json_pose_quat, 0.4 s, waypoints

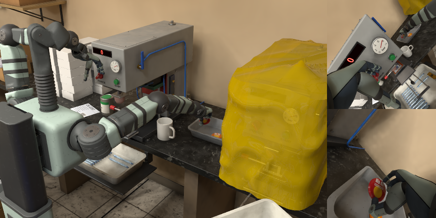R 773 -253 177, 31 2 -95, 95 1 31, 30, tips 13 11 92, 13 70 92, 5 37 53, -8 36 47. L 338 64 486, 0 0 -100, -100 0 0, 81, tips 13 10 103, 18 -89 104, 3 -89 105, -11 -90 102. Camera -601 -1008 1028, 72 53 -45, 60 -80 0
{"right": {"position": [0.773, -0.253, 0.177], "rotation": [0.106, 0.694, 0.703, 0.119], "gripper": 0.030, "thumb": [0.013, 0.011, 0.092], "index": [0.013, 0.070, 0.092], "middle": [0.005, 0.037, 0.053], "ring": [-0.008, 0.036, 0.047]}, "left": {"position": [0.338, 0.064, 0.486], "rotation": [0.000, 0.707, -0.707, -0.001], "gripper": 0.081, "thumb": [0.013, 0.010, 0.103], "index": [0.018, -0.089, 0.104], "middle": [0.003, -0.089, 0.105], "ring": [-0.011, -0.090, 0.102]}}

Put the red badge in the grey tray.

{"right": {"position": [0.773, -0.253, 0.154], "rotation": [0.107, 0.693, 0.702, 0.121], "gripper": 0.016, "thumb": [0.013, 0.022, 0.089], "index": [0.015, 0.058, 0.089], "middle": [0.005, 0.038, 0.053], "ring": [-0.008, 0.036, 0.048]}, "left": {"rotation": [0.000, 0.707, -0.707, 0.000]}}
